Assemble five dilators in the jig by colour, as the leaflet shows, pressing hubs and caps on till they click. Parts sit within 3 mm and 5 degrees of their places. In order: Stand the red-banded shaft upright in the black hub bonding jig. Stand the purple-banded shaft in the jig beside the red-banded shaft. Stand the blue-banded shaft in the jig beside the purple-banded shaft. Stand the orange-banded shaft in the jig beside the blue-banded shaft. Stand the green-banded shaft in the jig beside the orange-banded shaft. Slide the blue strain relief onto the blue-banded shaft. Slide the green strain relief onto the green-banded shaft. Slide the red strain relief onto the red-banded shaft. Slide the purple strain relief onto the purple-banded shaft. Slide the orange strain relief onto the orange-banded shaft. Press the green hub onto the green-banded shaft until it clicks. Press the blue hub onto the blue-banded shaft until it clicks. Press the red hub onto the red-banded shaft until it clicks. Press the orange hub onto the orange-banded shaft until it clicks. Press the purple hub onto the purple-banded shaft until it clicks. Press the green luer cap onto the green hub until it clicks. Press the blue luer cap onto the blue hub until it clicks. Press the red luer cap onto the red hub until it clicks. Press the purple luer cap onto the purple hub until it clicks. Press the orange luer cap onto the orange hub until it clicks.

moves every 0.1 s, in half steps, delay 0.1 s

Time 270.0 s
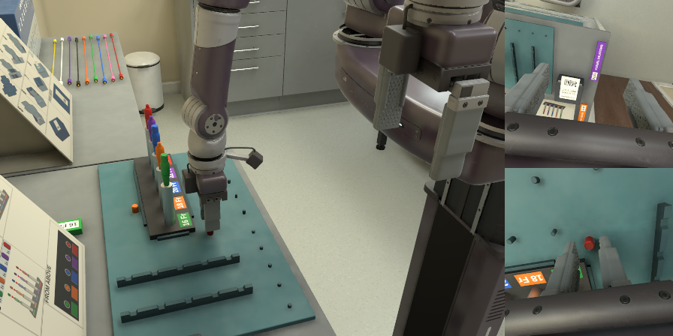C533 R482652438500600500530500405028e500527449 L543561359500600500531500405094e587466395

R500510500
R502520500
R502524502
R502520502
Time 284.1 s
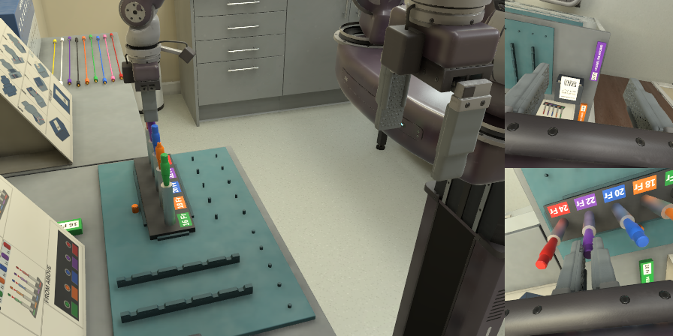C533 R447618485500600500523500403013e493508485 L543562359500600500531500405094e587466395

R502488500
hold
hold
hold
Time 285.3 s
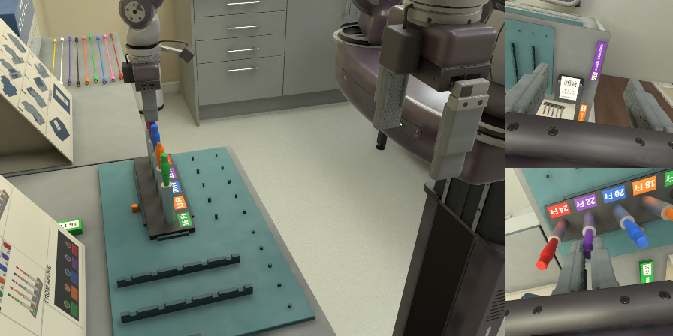C533 R447618485500600500523500403013e493508485 L542561359500600500531500405094e587466395

hold
hold
hold
R502494500500502500500
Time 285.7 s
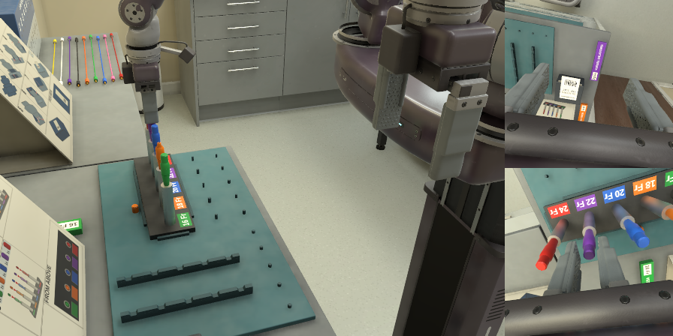C533 R447619485500600500523500403025e493508485 L542561359500600500531500405094e587466395

R502478498500510500500
R503462496500518500500
R499462492500526500500
R498472486500534500500
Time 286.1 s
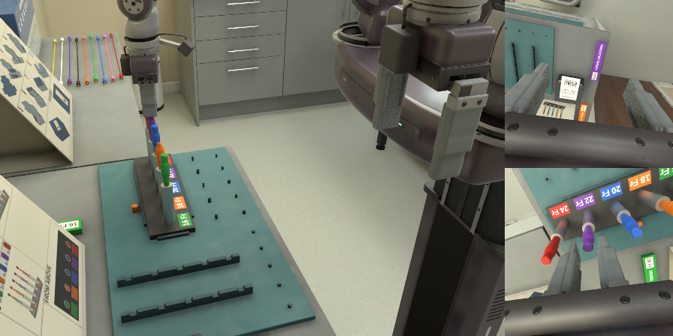C533 R447613485500600500513500401025e495505485 L542561359500600500531500405094e587466395

R497480481500538500500
R496486477500540500500
R494492475500540500500
R494496473500538500500
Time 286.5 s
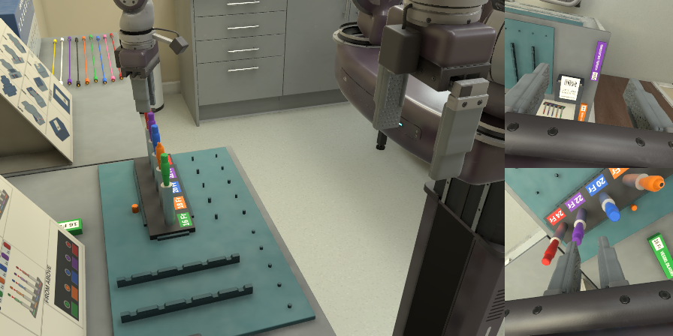C533 R446610480500600500485500401025e496503482 L542561359500600500531500405094e587466395

R496498473500538500500
R496500473500538500500
R496500475500538502500
R494500475500538502500
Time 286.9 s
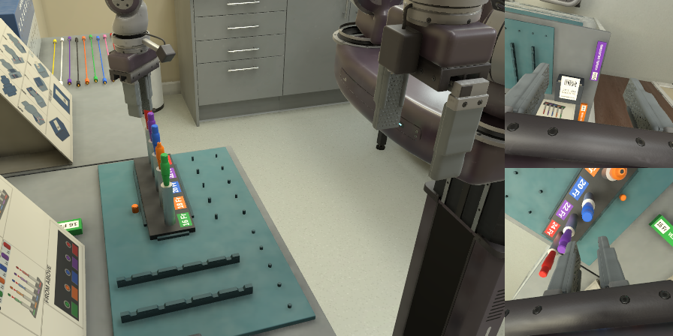C533 R444610474501600501457501410025e495504479 L542561359500600500531500405094e587466395

R494500473498538500500
R494500473498538500500
R494502473500538500500
R494502473500538502500
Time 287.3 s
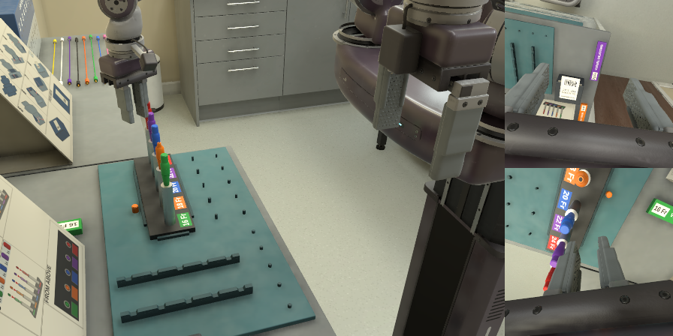C533 R443610468501600500433500426025e494506476 L542561359500600500531500405094e587466395

R494502473500538502500
R496504475500538500500
R496506475500538500500
R494508475500538502500
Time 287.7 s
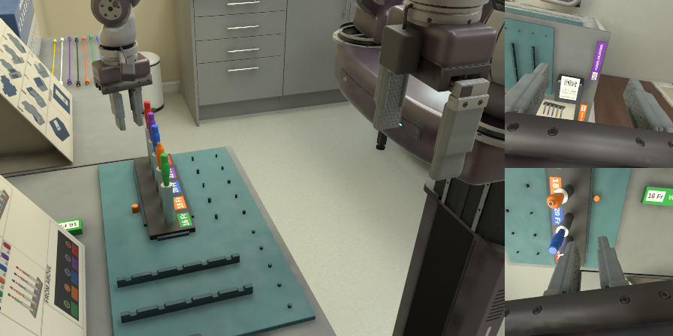C533 R441612462501600500414501449025e493508473 L542561359500600500531500405094e587466395

R496510477500538502500
R495512479500538500500
R497516481500536500500
R497520483500538500500
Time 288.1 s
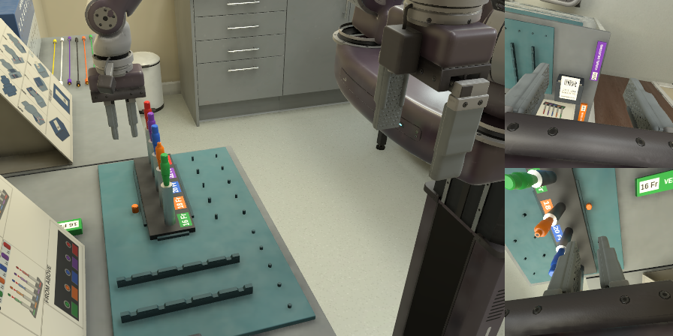C533 R440614457501600500403501476025e491511470 L542561359500600500531500405094e587466395

R498522486500538500500
R498522488502538498500
R501524492503538496500
R501524494502538498500
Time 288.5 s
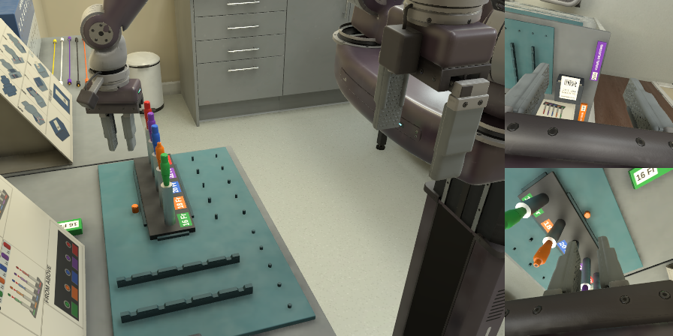C533 R439620454502600501400502504025e489516467 L542561359500600500531500405094e587466395

R503524496504538499500
R502524498505536497500
R502526500505538497500
R502526500505538497500
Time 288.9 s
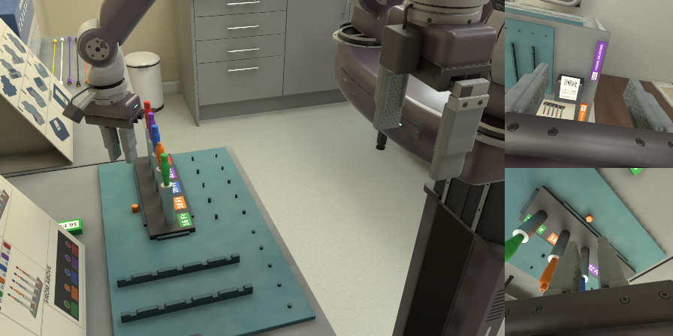C533 R439625453506600503406504533025e487522466 L542561359500600500531500405094e587466395

R504526501507538497500
R502526502506538499500
R502526502506536499500
R504526503506536499500
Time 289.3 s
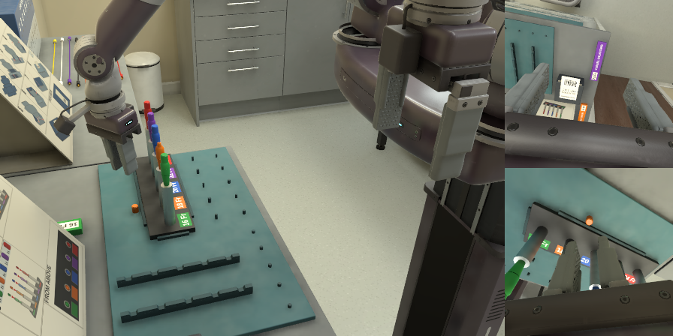C533 R439632454509599506419504559025e485528465 L542561359500600500531500405094e587466395

R504526501506538501500
R502526500506538501500
R502534500506534501500
R502544500504528503500
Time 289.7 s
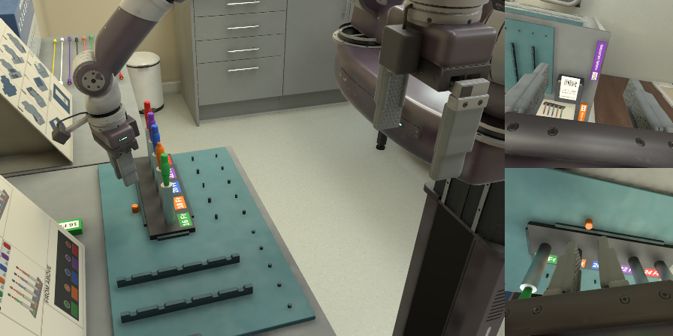C533 R439638454512599507439502579025e484534464 L542561359500600500531500405094e587466395

R502558500502516502500
R502564502
R502544500
R502514500
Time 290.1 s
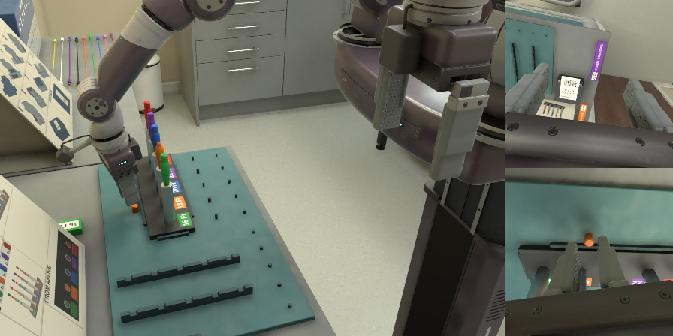C533 R440650454512599508447500585025e483546464 L542561359500600500531500405094e587466395

hold
hold
hold
hold
